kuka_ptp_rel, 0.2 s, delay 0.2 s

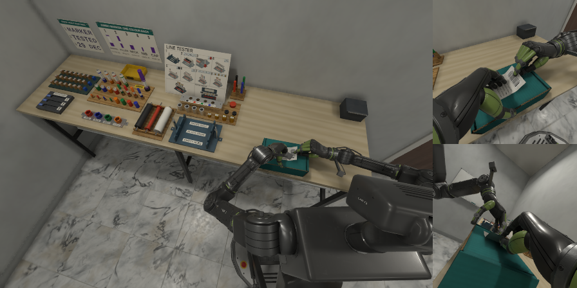R joints 54 54 -89 99 17 35 47, 427 -58 905, 16 80 -57, 21 54 82, 0, tips 15 43 122, 16 55 124, 7 45 62, -10 43 56, -22 42 51. L joints 25 27 -35 122 46 -74 41, 401 13 902, -19 -48 -86, -92 38 -1, 67, tips 15 -6 125, 21 -88 126, 4 -88 126, -12 -88 121, -28 -90 109. Torso joints 415. Base. Camera -6 339 1783, 49 1 -87, -2 -100 -2

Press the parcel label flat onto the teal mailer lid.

R: SET_index({index_x -0.3, index_y -1.1, index_z 0.0})
L: GRIP(67.6)
